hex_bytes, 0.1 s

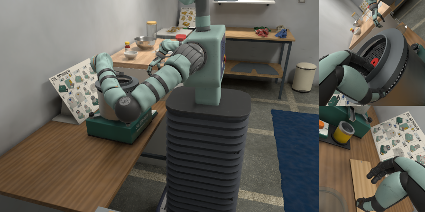R -38 590 1704, 1 100 0, -89 1 -46, 40, tips 12 13 104, 20 65 105, 5 65 105. L -221 477 1197, 0 98 17, -3 17 -98, 28, tips 13 -19 104, 19 -59 105, 5 -60 105. Base. Camera 1501, 0 43 90, 100 1 0

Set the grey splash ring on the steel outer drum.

80080080080080080081D80080080080080080080080080080580582082B80E7FED5B800800800800800800800800800800800800
